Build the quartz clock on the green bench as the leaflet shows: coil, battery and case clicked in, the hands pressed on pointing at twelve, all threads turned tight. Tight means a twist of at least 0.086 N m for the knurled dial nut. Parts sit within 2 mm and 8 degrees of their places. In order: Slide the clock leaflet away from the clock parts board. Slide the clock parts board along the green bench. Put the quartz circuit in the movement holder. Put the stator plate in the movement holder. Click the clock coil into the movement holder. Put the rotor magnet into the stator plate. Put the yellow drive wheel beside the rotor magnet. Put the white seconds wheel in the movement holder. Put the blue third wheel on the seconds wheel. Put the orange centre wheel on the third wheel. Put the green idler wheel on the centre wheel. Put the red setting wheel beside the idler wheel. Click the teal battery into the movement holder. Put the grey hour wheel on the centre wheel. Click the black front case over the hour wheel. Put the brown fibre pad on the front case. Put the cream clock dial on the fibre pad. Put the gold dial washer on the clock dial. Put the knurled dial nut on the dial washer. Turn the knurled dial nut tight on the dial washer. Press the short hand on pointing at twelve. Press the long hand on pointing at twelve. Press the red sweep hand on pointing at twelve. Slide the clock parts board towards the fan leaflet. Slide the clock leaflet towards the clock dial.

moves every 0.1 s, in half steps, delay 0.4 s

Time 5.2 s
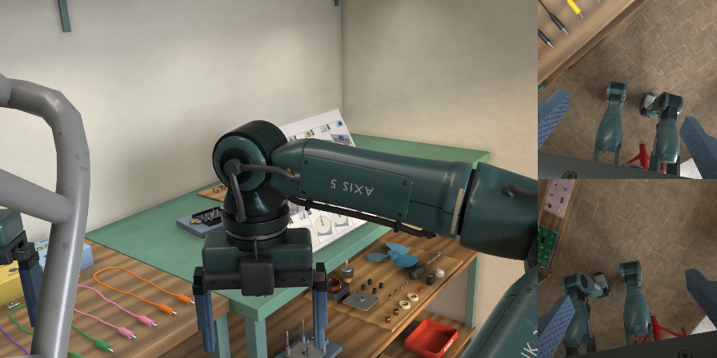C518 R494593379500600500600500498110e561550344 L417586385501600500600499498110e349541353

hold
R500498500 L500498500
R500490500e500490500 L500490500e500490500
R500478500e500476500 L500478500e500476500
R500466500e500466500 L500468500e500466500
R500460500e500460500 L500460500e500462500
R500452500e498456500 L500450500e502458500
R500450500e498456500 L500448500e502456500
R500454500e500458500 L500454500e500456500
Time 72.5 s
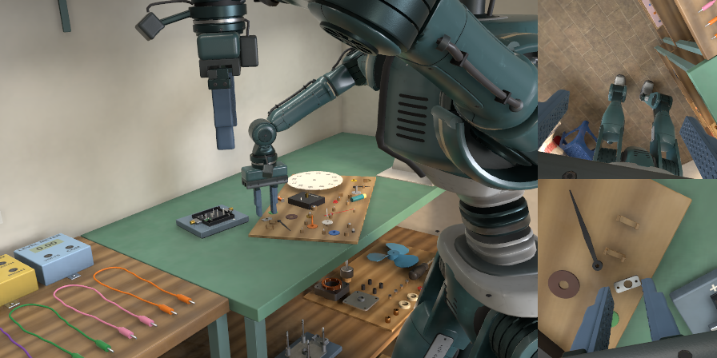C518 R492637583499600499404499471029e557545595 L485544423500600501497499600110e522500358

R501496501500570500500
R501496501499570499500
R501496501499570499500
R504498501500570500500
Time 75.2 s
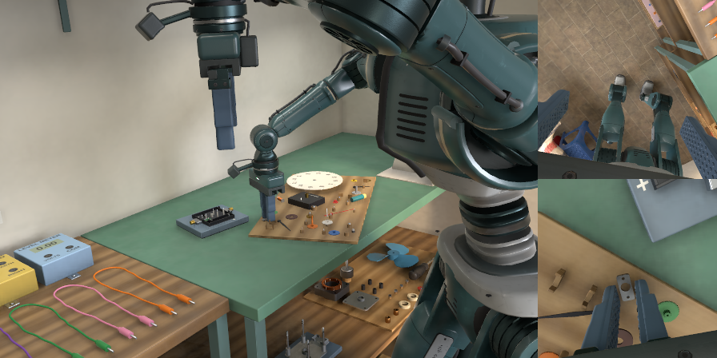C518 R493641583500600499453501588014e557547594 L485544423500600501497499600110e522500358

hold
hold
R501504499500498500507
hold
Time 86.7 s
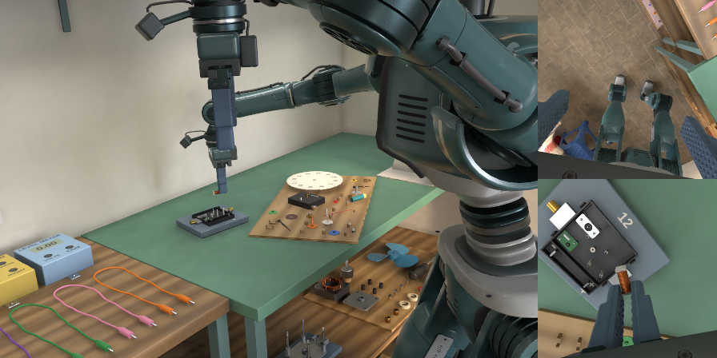C518 R460624594500600499472501596010e537556586 L485544423500600501497499600110e522500358

R497532500
R500518500
hold
hold
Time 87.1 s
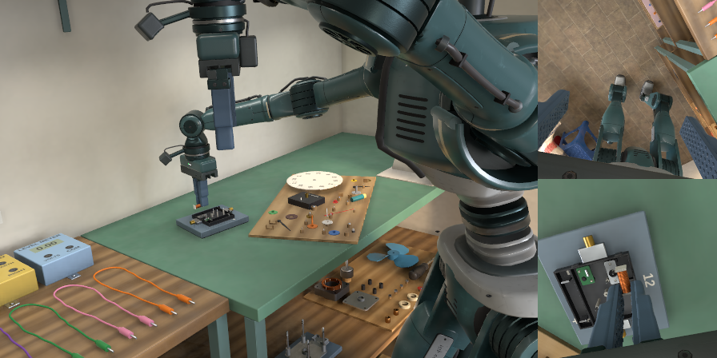C518 R449632588500600499437501578010e522561576 L485544423500600501497499600110e522500358

hold
hold
R501502501500502500500
hold
R500502500
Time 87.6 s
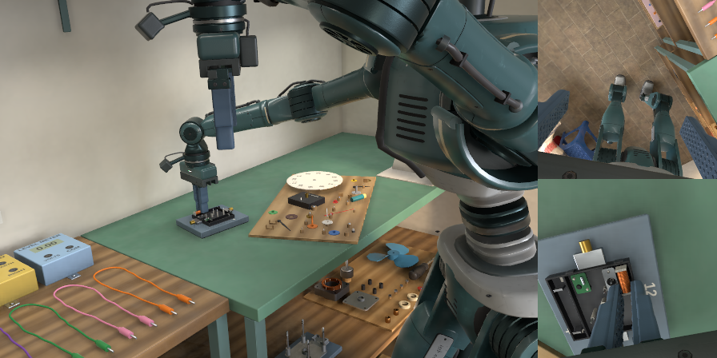C518 R449635588500600499436501577010e521563574 L485544423500600501497499600110e522500358

hold
R499502499
hold
R500502500
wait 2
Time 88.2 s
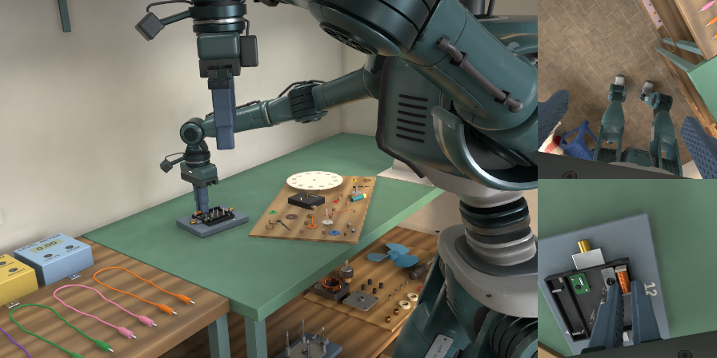C518 R449635588500600499437501578010e521563574 L485544423500600501497499600110e522500358

R501500501
hold
R499500501
hold
R500502500
hold
R501502499
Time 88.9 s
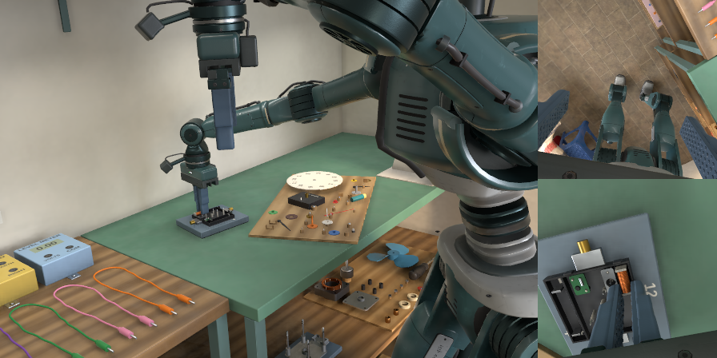C518 R449636588500600499437501578010e521563574 L485544423500600501497499600110e522500358

hold
hold
hold
R500502500500500500504
hold
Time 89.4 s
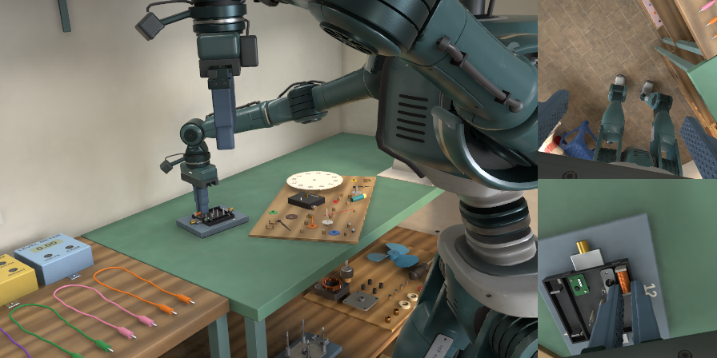C518 R449636588500600499437501578010e521563574 L485544423500600501497499600110e522500358

hold
hold
hold
hold
R500496500
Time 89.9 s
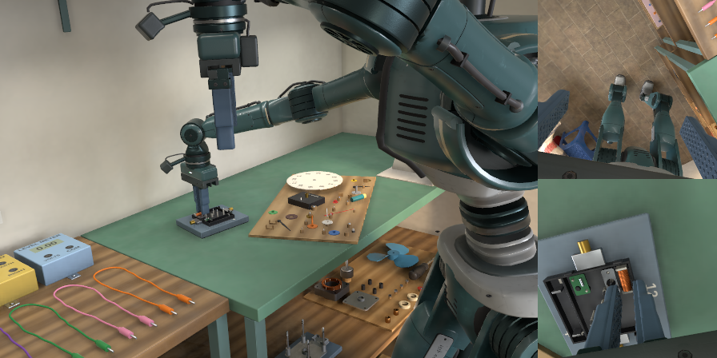C518 R449636588500600499437501578014e521563574 L486544423500600501497499600110e522500358

R500490500500500500497
R494490497
R490494493500500500497
R488500489
R490502491500498500497
R493504493
R497504500
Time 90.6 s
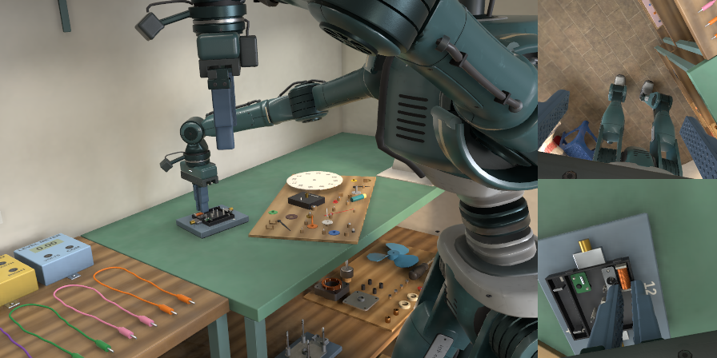C518 R449635588500600499437501578010e521563574 L485544423500600501497499600110e522500358

R500506500
R500506500
R500508500
R500512500
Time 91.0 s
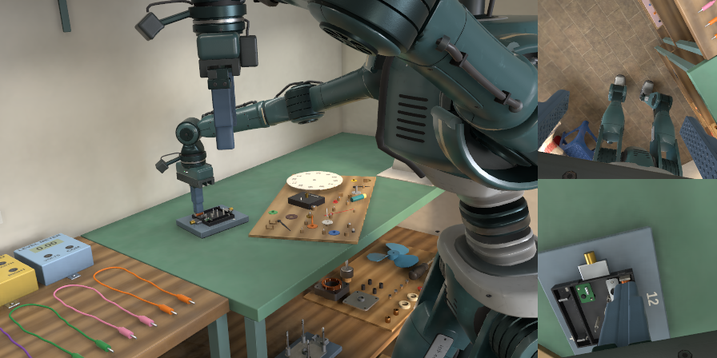C518 R447635586500600499436501577000e519563572 L485544423500600501497499600110e522500358

R500516500
R500518500
R500520500
R501524501
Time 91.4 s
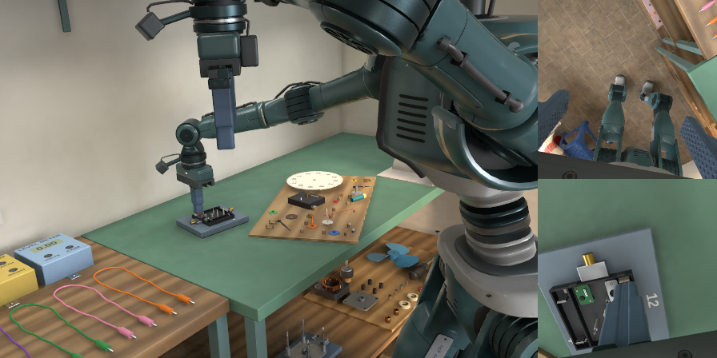C518 R447635586500600499436501577000e519563572 L486544423500600501497499600110e522500358

hold
R501522501
R501514501
R501506501
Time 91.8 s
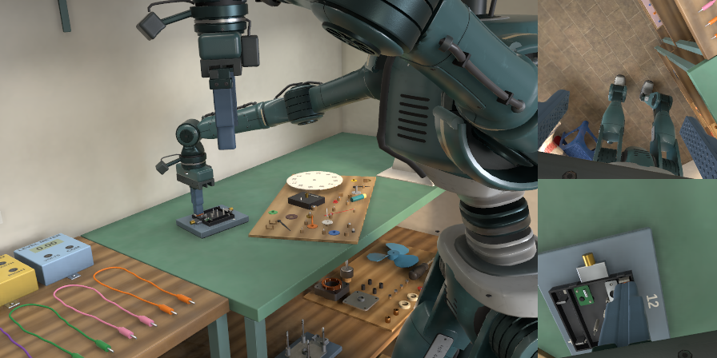C518 R447636586500600499436500577000e518564571 L486544423500600501497499600110e522500358

R500498500
R500492500
R500492500
hold
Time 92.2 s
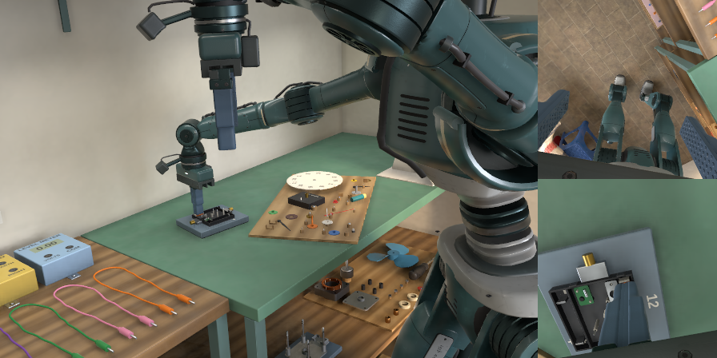C518 R447636586499600499436500577000e518564571 L486544423500600501497499600110e522500358

hold
hold
R501484501500500500515
R504466498
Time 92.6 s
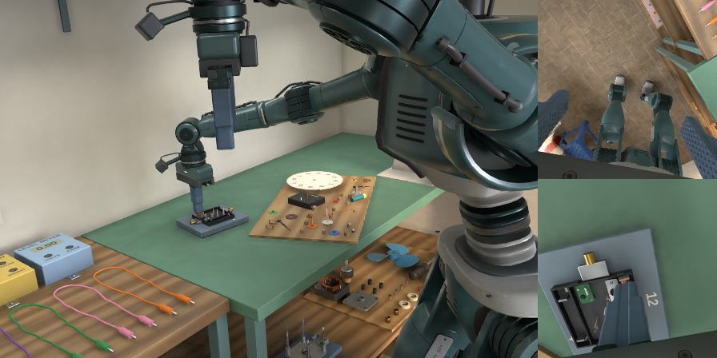C518 R447635586500600499436501577000e519563572 L485544423500600501497499600110e522500358

R518454495499498501500
R542454487499496499500
R571470478500494500500e575474560
R595486467500492500500
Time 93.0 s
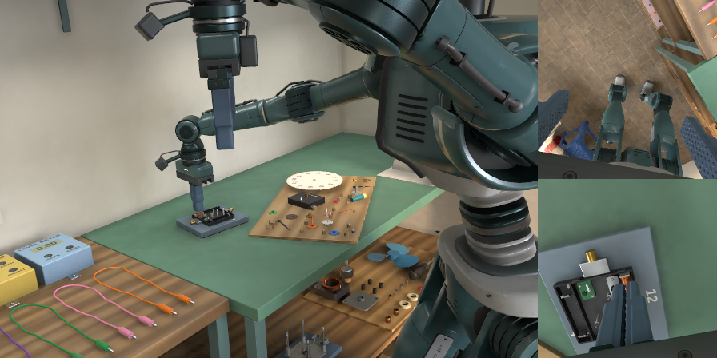C518 R447633586500600499436501577001e519563573 L485544423500600501497499600110e522500358

R612496464499492499500
R617500461497492500500
R620502461499492499500
R620502461497492497500
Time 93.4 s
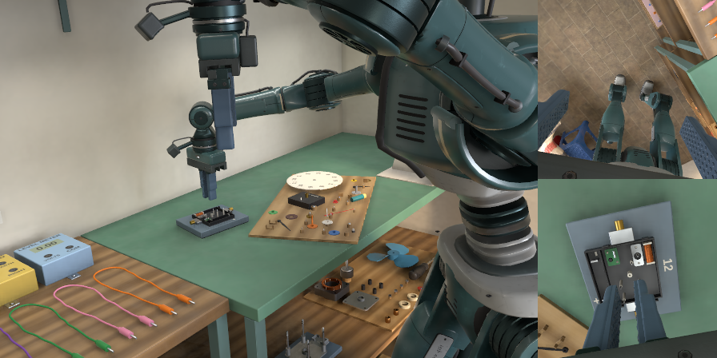C518 R455624584499600499434500575015e530558583 L485544423500600501497499600110e522500358

R620502461497492497500
R620502461499492499500
R620502461499492499500
R620500461499492499500
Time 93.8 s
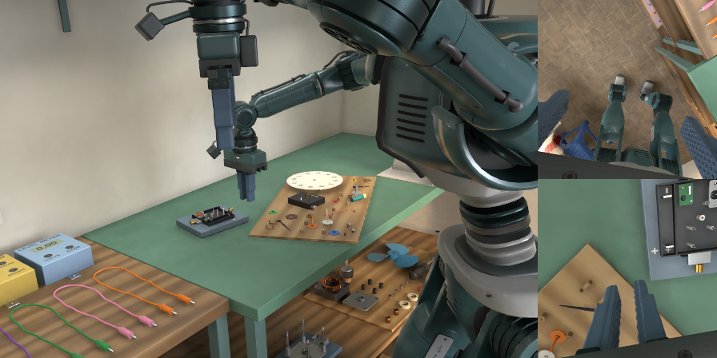C518 R481623576499600500430500571015e552548593 L485544423500600501497499600110e522500358

R620500461499490499500e556428492
R619502462499490499500e548438487
R609504464499492499500
R596508469499494499500
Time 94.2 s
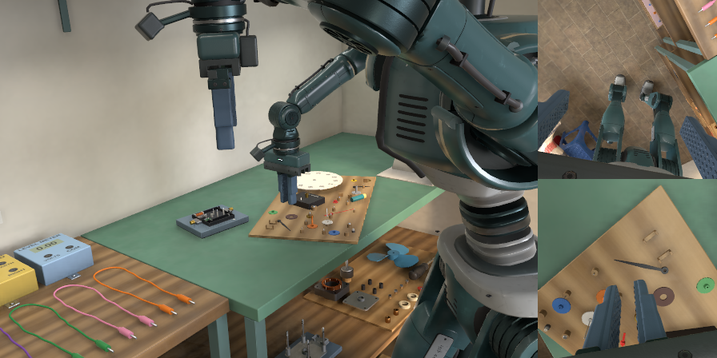C518 R510624566500600499425500566015e566532596 L485544423500600501497499600110e522500358

R574520475499494499500
R553530483
R529532492500498500500
R510528495500498500500
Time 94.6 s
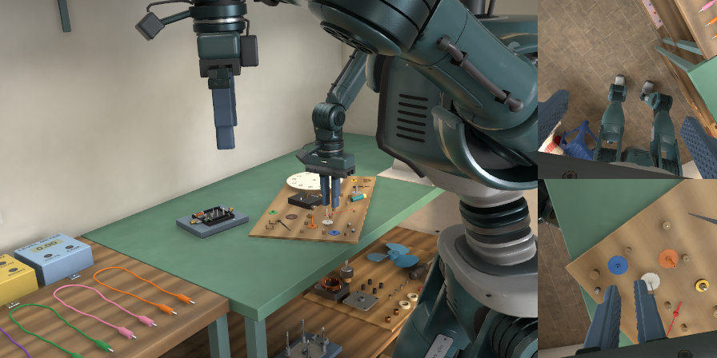C518 R532624559500600499421500561015e577518593 L485544423500600501497499600110e522500358

R501518499
hold
hold
hold
